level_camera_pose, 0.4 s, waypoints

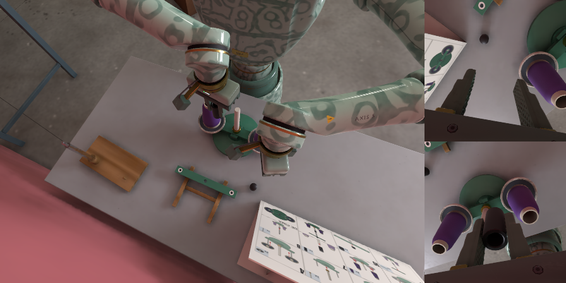R -30 530 300, 2 100 0, -83 1 56, 25. L 89 560 166, 0 100 0, -1 0 100, 51. Base. Camera 748, -7 93 37, 100 8 0
R493632325502600500417501556025 L522640292500600500499500600051 B500500500

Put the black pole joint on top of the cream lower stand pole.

R500630326502600500417502556001 L522640292499600500499500600051
